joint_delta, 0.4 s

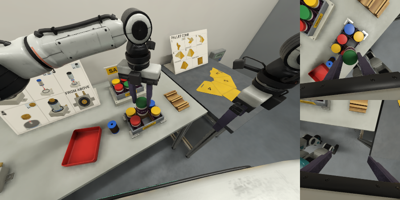R joints 80 89 -65 135 -80 101 29, 290 -350 179, 0 0 -100, 32 -95 0, 128. L joints 96 7 -83 86 96 -99 54, 424 -30 198, -1 1 -100, -45 -89 -1, 50. Torso joints 400. Base. Camera 147 -15 517, 65 -12 -75, -18 -98 0

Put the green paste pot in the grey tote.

R500502500500501498498501 L448477466481446551495491
